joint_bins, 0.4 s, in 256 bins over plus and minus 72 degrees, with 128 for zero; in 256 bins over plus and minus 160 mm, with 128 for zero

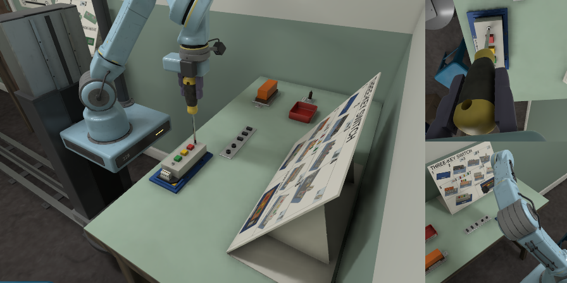R joints -54 35 -86 100 7 95 15, 497 -17 207, 0 0 -100, 99 13 0, 32. Torso joints 437. Camera 856 -500 513, -44 67 -61, 84 54 -2

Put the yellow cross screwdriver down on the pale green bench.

128 127 128 127 127 129 128 0 128
